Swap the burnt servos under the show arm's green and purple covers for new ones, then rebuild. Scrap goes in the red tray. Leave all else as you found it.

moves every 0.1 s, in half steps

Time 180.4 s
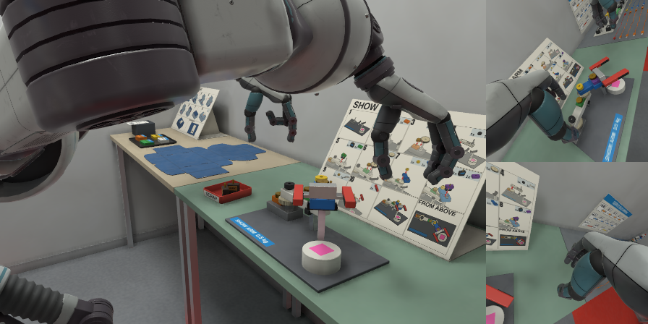C517 R571552407499600495599500484053t521521653i530595655m505595655e475499320 L517555490501600500401501516053t521492653i521392655m509446593e436493598

done
